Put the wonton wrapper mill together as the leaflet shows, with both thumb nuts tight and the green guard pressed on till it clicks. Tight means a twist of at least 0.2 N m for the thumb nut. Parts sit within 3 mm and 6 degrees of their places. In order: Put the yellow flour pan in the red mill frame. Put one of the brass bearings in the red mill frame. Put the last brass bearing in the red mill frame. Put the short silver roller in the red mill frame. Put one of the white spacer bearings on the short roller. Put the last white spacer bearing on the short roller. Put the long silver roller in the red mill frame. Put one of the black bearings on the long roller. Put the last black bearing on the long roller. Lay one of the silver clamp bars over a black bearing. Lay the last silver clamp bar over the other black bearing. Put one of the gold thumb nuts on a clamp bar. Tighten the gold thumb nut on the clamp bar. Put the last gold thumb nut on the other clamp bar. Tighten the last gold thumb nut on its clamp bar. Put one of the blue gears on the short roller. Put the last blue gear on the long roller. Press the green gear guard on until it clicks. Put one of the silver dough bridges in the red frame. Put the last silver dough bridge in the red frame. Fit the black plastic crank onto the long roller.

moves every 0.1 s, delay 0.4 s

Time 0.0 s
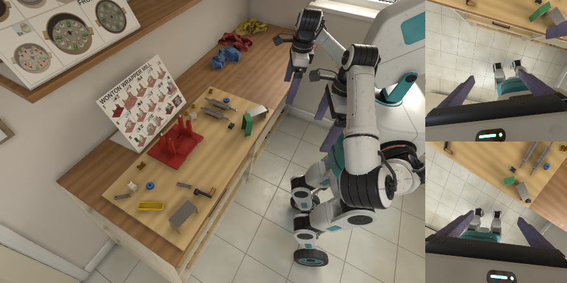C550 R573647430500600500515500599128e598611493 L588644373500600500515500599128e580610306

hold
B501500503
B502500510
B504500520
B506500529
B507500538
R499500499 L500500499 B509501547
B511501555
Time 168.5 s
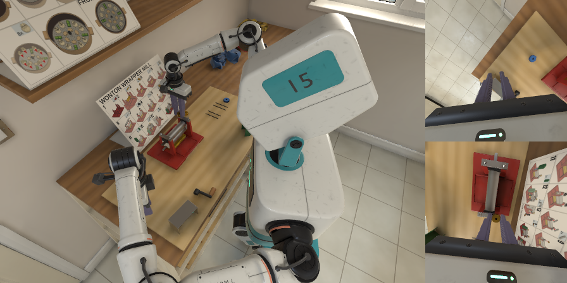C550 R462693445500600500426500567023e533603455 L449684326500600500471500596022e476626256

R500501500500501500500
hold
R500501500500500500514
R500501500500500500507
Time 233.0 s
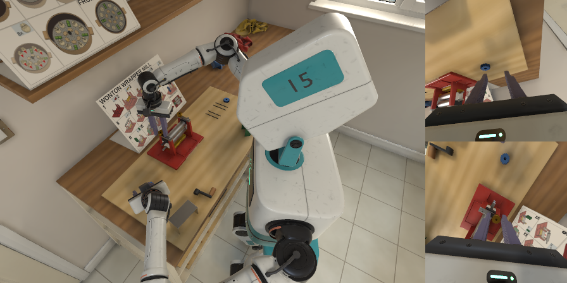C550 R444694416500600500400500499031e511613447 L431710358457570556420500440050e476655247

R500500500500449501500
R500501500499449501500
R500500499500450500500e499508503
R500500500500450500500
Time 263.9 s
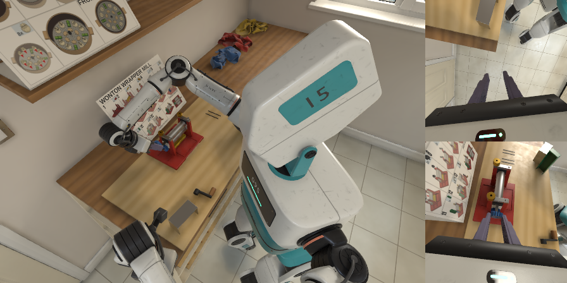C550 R442698401532582548586497449030e471618420 L464683279499600500598501481040e515632226

R503500504
R503500505
R504500507
R505500509
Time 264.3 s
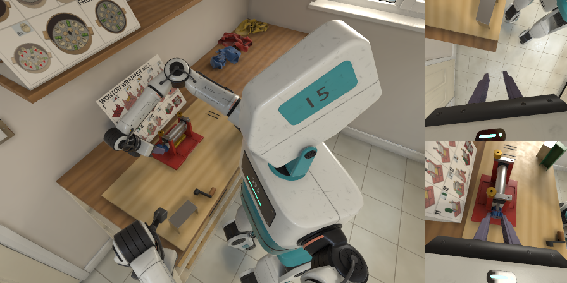C550 R443704403531582548586497449030e470620421 L464683279499600500598501481040e515632226

R505500509e505494504
R505500508e505493503
R504500506
R502500504
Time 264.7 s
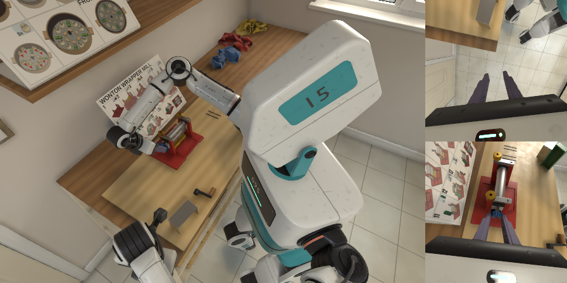C550 R445704405531582548586497449030e472620424 L464683279499600500598501481040e515632226

hold
hold
R500500500500500500515
R500500500500500500510
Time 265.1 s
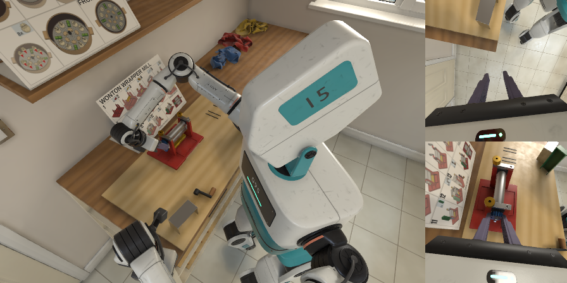C550 R447704409531582547586497449030e474618425 L464683279499600500598501481040e515632226

hold
hold
hold
hold
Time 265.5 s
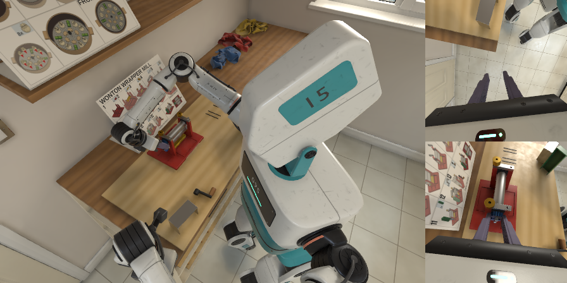C550 R447704409531582547586497449030e474618425 L464683279499600500598501481040e515632226

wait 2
R498494497
R496487493500501501500
R494482490501506505500
R494480489503513509500
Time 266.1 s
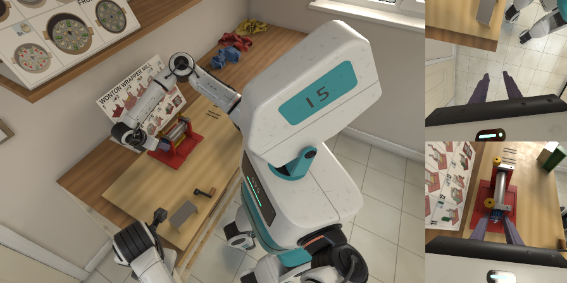C550 R447704409531582548586497449040e474618425 L464683279499600500598501481040e515632226

R499481490504521514500
R504485492504527517528
R507489494503529518500
R508492495503530517500
